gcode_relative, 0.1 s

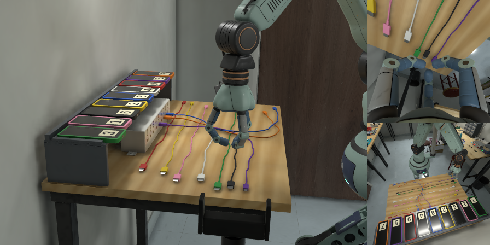R 363 295 92, 0 5 -100, -100 3 0, 15, tips 0 -15 132, 13 8 133, -14 8 132. Base. Camera 321 1302 474, 15 -94 -31, -99 -16 1

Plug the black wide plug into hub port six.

G91 G1 X-0.6 Y0.8 Z-1.2 A0.0 B0.0 C0.0 S15.5
